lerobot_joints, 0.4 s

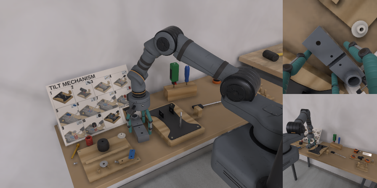R joints -2 -25 60 88 -10 37 28, 593 193 24, 0 0 -100, 18 98 0, 98. Torso joints 827. Base. Camera -222 582 772, 77 -38 -52, -47 -88 -5
{"j1.pos": -1.5, "j2.pos": -25.3, "j3.pos": 60.0, "j4.pos": 87.6, "j5.pos": -10.0, "j6.pos": 37.5, "j7.pos": 27.9, "grip.pos": 76, "t1.pos": 827.1, "forward.pos": 0.0, "left.pos": 0.0, "turn_left.pos": 0.0}

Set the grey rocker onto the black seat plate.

{"j1.pos": -1.5, "j2.pos": -25.4, "j3.pos": 60.0, "j4.pos": 87.8, "j5.pos": -10.0, "j6.pos": 37.2, "j7.pos": 28.1, "grip.pos": 53, "t1.pos": 827.1, "forward.pos": 0.0, "left.pos": 0.0, "turn_left.pos": 0.0}
